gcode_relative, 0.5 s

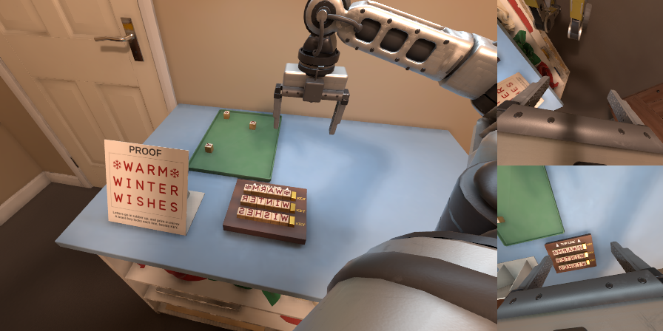R 363 -402 207, 1 -1 -100, -75 -67 0, 110. L 283 189 277, 0 0 -100, 0 100 0, 110. Base. Head -37 43. Camera 106 -50 475, 58 -44 -68, -61 -79 0

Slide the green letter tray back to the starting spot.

T1 G91 G1 X-9.6 Y4.3 Z-4.5 A0.2 B0.2 C0.0 S110.0
